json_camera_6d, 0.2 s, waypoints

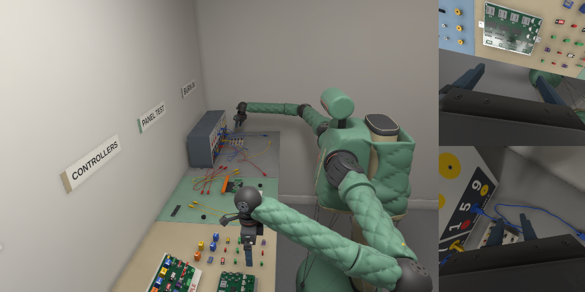R 167 -181 2492, -14 70 70, 84 -29 45, 34. L 111 360 976, 10 91 40, 20 -41 89, 110. Base. Camera 987, -10 -91 -40
{"right": {"position": [0.167, -0.181, 2.492], "rotation": [-0.521, -0.652, 0.551, 0.843, -0.290, 0.454], "gripper": 0.034}, "left": {"position": [0.111, 0.360, 0.976], "rotation": [-0.974, 0.006, 0.226, 0.203, -0.412, 0.888], "gripper": 0.110}, "base": [0.000, 0.000, 0.000]}

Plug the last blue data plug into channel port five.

{"right": {"position": [0.187, -0.184, 2.494], "rotation": [-0.381, -0.693, 0.612, 0.922, -0.234, 0.309], "gripper": 0.034}, "left": {"position": [0.111, 0.360, 0.976], "rotation": [-0.974, 0.007, 0.226, 0.203, -0.412, 0.888], "gripper": 0.110}, "base": [0.000, 0.000, 0.000]}
